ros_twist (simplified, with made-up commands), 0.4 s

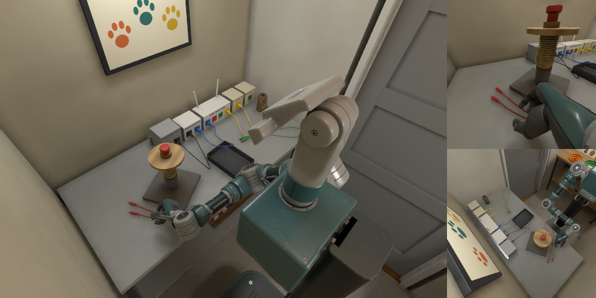R 464 152 65, 43 42 -79, 75 -66 6, 13, tips 15 27 124, 15 66 125, 6 44 74, -10 40 66, -21 39 60. Base. Camera -45 322 961, 48 -49 -73, -70 -71 2

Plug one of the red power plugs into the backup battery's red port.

twist: {linear: {x: 0.011, y: 0.006, z: -0.007}, angular: {x: -0.01, y: 0.01, z: 0.00}}
gripper: {position: 0.014}
thumb: {thumb_x: 0.000, thumb_y: 0.000, thumb_z: 0.000}
index: {index_x: 0.000, index_y: 0.000, index_z: 0.000}
middle: {middle_x: 0.000, middle_y: 0.000, middle_z: 0.000}
ring: {ring_x: 0.000, ring_y: 0.000, ring_z: 0.000}
little: {little_x: 0.000, little_y: 0.000, little_z: 0.000}
cmd_vel: {linear: {x: 0.160, y: 0.090}, angular: {z: -0.004}}
